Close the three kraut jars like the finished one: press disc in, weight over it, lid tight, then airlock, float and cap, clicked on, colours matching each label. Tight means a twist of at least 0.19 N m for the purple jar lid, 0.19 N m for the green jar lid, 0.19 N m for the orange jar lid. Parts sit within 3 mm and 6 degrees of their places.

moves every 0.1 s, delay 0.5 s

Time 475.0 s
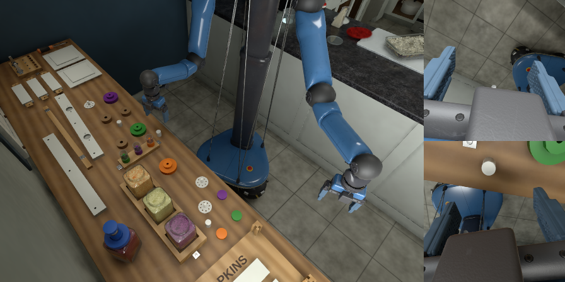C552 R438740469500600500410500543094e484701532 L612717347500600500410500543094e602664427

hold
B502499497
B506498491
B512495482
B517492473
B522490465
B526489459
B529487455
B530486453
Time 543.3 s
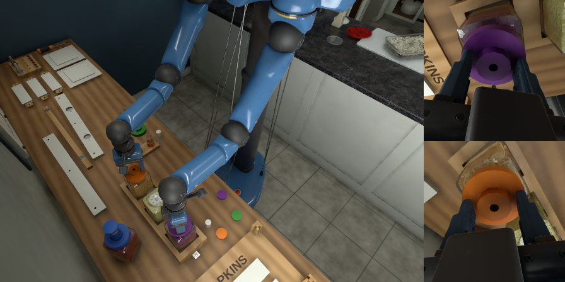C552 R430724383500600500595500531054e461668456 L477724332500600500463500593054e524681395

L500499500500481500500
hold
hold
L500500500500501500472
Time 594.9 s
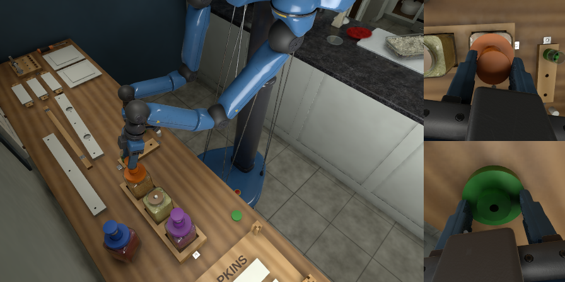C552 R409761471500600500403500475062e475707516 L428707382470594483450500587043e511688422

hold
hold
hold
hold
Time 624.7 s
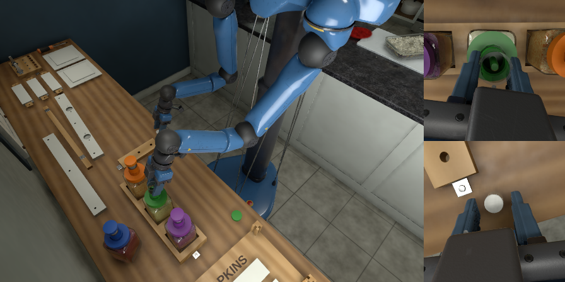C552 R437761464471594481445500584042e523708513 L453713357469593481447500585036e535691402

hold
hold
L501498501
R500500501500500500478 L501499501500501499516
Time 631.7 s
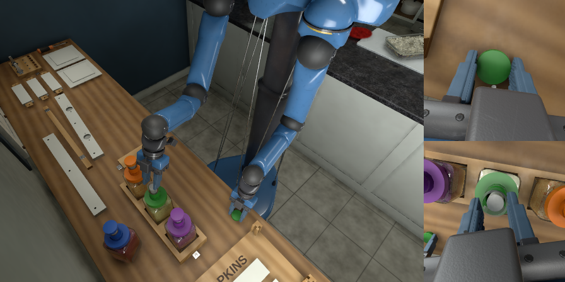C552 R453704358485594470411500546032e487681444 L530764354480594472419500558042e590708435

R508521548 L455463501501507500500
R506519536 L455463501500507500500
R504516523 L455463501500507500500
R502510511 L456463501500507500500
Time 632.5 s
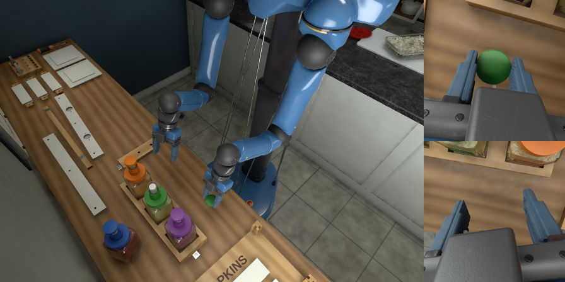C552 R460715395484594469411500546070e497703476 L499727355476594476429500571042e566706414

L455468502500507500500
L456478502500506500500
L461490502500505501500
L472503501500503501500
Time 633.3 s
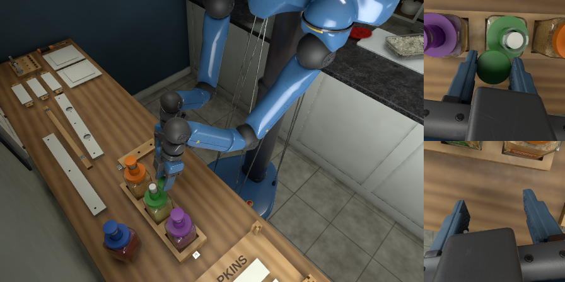C552 R460717397484594470411500546070e497703477 L461700356472594481444501583042e535690400

hold
hold
L500503500
L501505500
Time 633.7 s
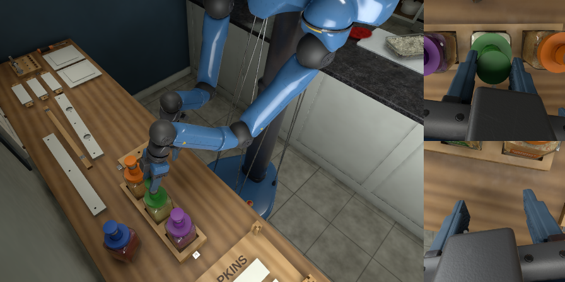C552 R460717397485594470411500546070e497703477 L452703357471594482447500585042e531687400

L501506500
L501507500
L500507500
L500506500
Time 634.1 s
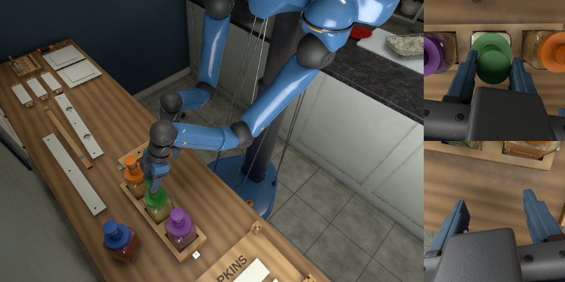C552 R460717397485594470411500546070e497703477 L452703357471594482447500585042e531687399

hold
hold
hold
L500504500
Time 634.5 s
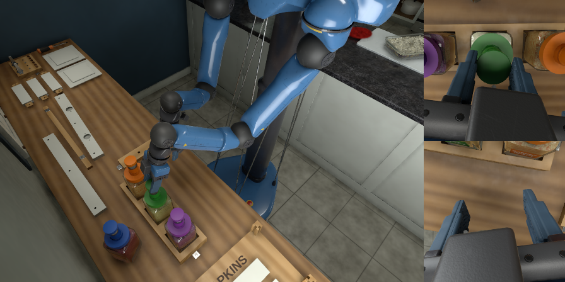C552 R460717397485594470411500546070e497703477 L452706357471594482447500585042e532688400

L499508499
L499511499
L498514499
L498517498
L498519498
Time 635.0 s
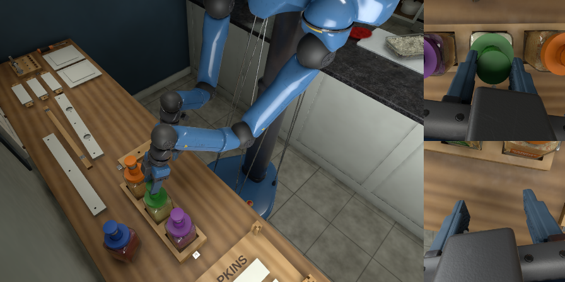C552 R460717397485594470411500546070e497703477 L452707357471594482447500585042e532688400

L498519497
L498518498
L499513498
L500508499
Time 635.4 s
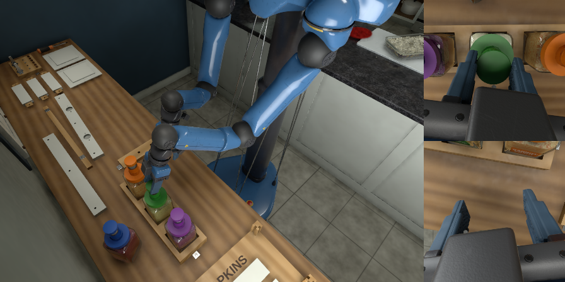C552 R461716398484594469411500546070e497703477 L452707357470593481447500585042e533688400

L500503500
L501498500
L501497500
hold
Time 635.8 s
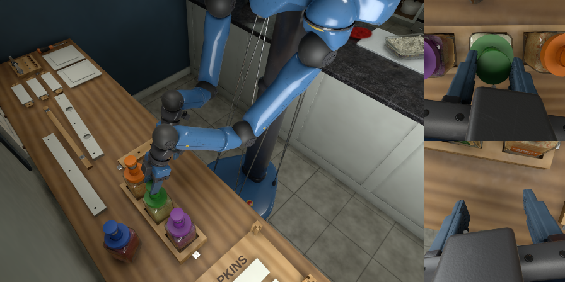C552 R461716398484594469411500546070e497703477 L452707357469593481447500585042e533688400

hold
L500498500
L500499500500500500514
hold
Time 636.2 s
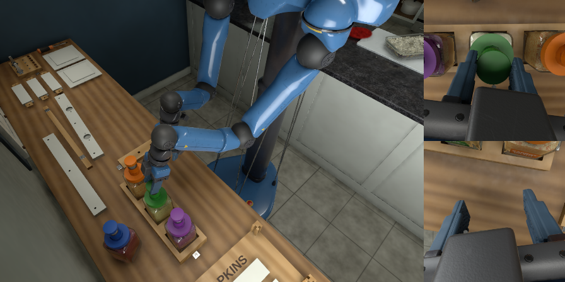C552 R460717397485594470411500546070e497703477 L452707357471594482447500585042e532689400

hold
hold
L501501501
hold
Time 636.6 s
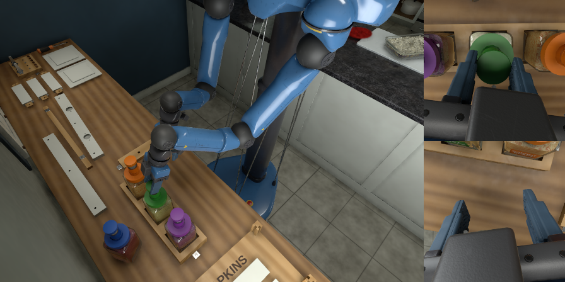C552 R460717397485594470411500546070e497703477 L452707357471594482447500585042e532688400

hold
hold
L502488501
L505477503500500500514
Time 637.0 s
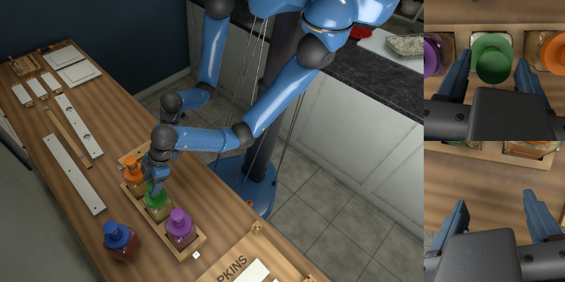C552 R460717397485594470411500546070e497703477 L452707356471594482447500585056e532688400

L516475510498500503500
L528479518497500506500
L534485521496500508500
L533491521496500507500
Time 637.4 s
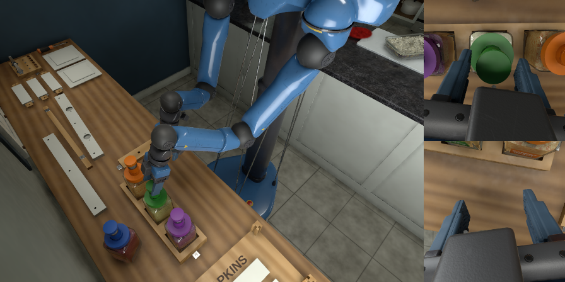C552 R460717397485594470411500546070e497703477 L453705357471594482447500585056e532688400

L527498517497500505500
L518503512498500503500
L509504506
hold
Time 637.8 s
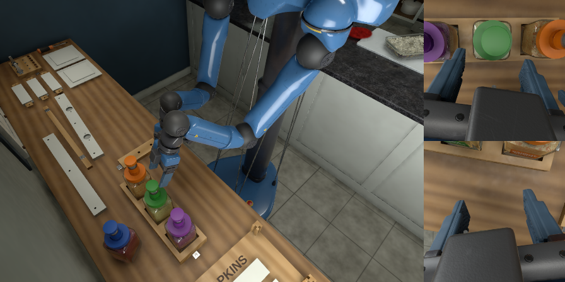C552 R460717397485594470411500546070e497703477 L461696362465591479447499585070e536691402

R500500500
hold
hold
hold
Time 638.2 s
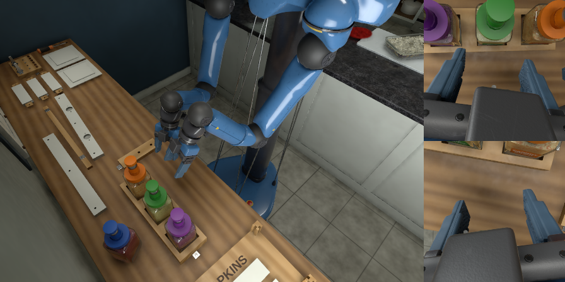C552 R460717397484594470411500546070e497703477 L472695369458587475447499585070e547699409

hold
hold
hold
hold
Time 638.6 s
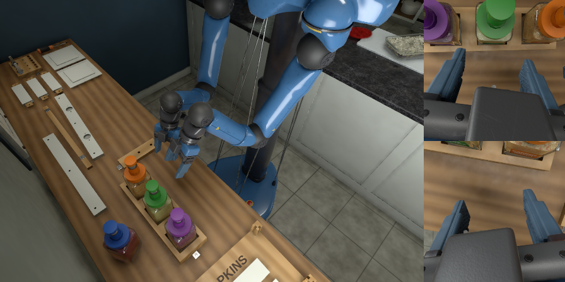C552 R460717397485594470411500546070e497703477 L471696369459588475447499585070e547700409

hold
hold
hold
hold
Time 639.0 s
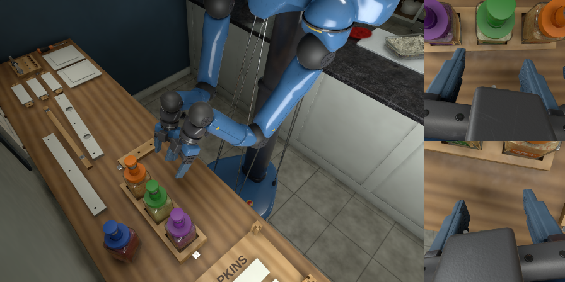C552 R460717397485594470411500546070e497703477 L472696369459588475447499585070e547700409

hold
hold
hold
hold
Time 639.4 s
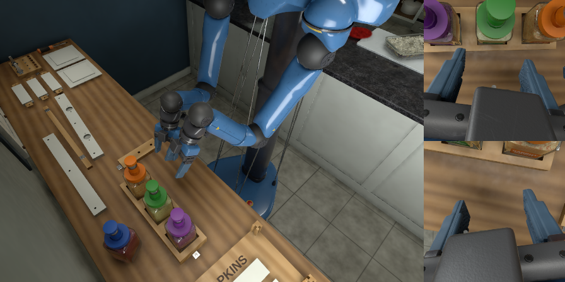C552 R460717397485594470411500546070e497703477 L472696369459588475447499585070e547700409

done
